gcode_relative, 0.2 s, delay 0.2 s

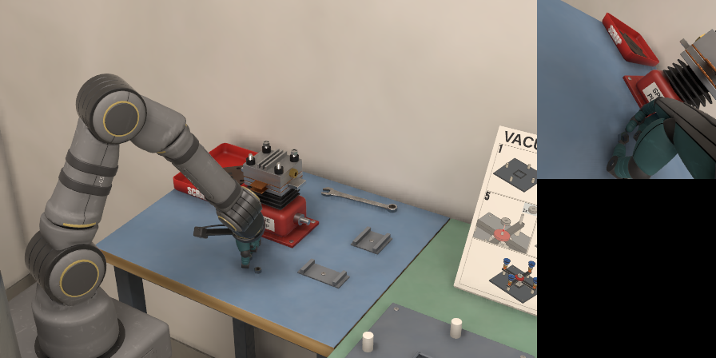R 428 -82 818, 0 0 -100, 91 40 0, 12, tips 15 22 91, 14 57 92, 5 37 62. Camera -676 -940 1847, 69 50 -52, 57 -82 -4

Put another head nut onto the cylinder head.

G91 G1 X0.0 Y0.0 Z0.0 A0.0 B0.0 C0.0 S9.8
M100 (thumb) 0.3 3.1 -0.1
M100 (index) 0.6 -3.2 -0.1
